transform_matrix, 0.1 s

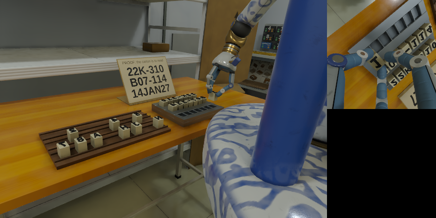R 510 81 92, -23 35 -91, 46 86 21, 24, tips 0 -24 146, 12 7 144, -18 11 146. Base. Camera -266 293 315, 93 -3 -37, -2 -100 5
matrix: -0.856 0.463 -0.229 0.510 0.373 0.861 0.346 0.081 0.357 0.211 -0.910 0.092; gripper: 0.024; thumb: 0.000 -0.024 0.146; index: 0.012 0.007 0.144; middle: -0.018 0.011 0.146
base: 0.000 0.000 0.000

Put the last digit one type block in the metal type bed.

matrix: -0.857 0.462 -0.227 0.510 0.376 0.863 0.339 0.079 0.352 0.205 -0.913 0.091; gripper: 0.008; thumb: 0.000 -0.019 0.145; middle: -0.013 0.005 0.144
